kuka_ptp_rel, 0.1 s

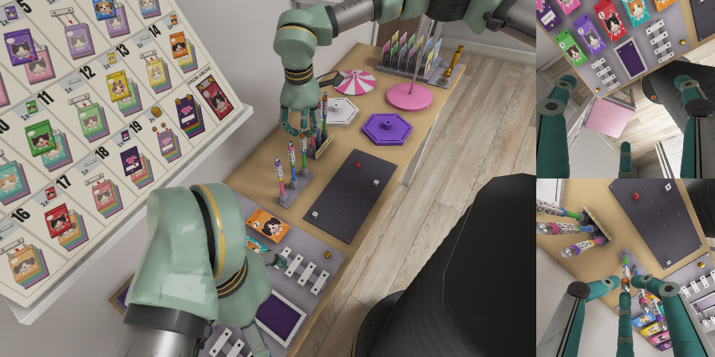R joints 103 22 -110 73 -103 95 86, 596 -143 189, 0 0 -100, -37 93 0, 19, tips 0 -18 147, 15 9 147, -16 8 147. L joints 108 56 -96 118 -114 114 -65, 420 270 257, 0 0 -100, 0 -100 0, 142, tips 0 82 147, 71 -41 147, -71 -41 147. Torso joints 344. Camera 282 303 699, 45 -42 -79, -79 -59 -14

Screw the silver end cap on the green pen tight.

R: PTP_REL {A1 0.22, A2 -0.07, A3 -0.49, A4 0.04, A5 0.52, A6 -0.50, A7 -11.61}
R: GRIP(19.5)
